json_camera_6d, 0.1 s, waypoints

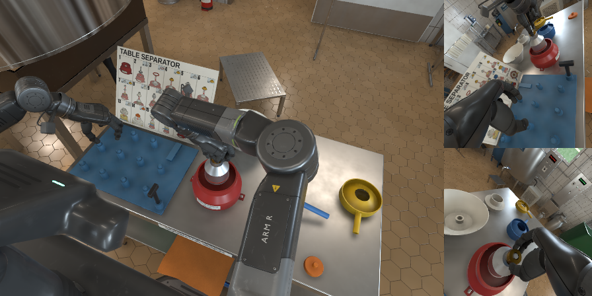R -18 22 763, -1 60 80, 99 10 -6, 27, tips 15 26 124, 24 68 126, 7 68 124, -10 43 56, -22 42 51. L -355 -33 797, -1 60 80, -92 30 -24, 42, tips 15 -18 125, 23 -75 126, 6 -75 125, -10 -40 66, -22 -39 59. Base. Camera 810, 1 -61 -79
{"right": {"position": [-0.018, 0.022, 0.763], "rotation": [0.112, -0.793, 0.599, 0.994, 0.098, -0.056], "gripper": 0.027, "thumb": [0.015, 0.026, 0.124], "index": [0.024, 0.068, 0.126], "middle": [0.007, 0.068, 0.124], "ring": [-0.010, 0.043, 0.056], "little": [-0.022, 0.042, 0.051]}, "left": {"position": [-0.355, -0.033, 0.797], "rotation": [0.381, 0.739, -0.556, -0.925, 0.300, -0.235], "gripper": 0.042, "thumb": [0.015, -0.018, 0.125], "index": [0.023, -0.075, 0.126], "middle": [0.006, -0.075, 0.125], "ring": [-0.010, -0.040, 0.066], "little": [-0.022, -0.039, 0.059]}, "base": [0.000, 0.000, 0.000]}

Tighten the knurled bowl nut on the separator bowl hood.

{"right": {"position": [-0.017, 0.023, 0.764], "rotation": [0.332, -0.746, 0.577, 0.943, 0.269, -0.195], "gripper": 0.012, "thumb": [0.018, 0.034, 0.122], "index": [0.023, 0.062, 0.124], "middle": [0.007, 0.065, 0.123], "ring": [-0.010, 0.042, 0.056], "little": [-0.022, 0.042, 0.051]}, "left": {"position": [-0.354, -0.033, 0.798], "rotation": [0.381, 0.739, -0.555, -0.924, 0.300, -0.235], "gripper": 0.042, "thumb": [0.015, -0.018, 0.124], "index": [0.023, -0.075, 0.126], "middle": [0.006, -0.075, 0.125], "ring": [-0.010, -0.041, 0.066], "little": [-0.021, -0.039, 0.059]}, "base": [0.000, 0.001, 0.000]}
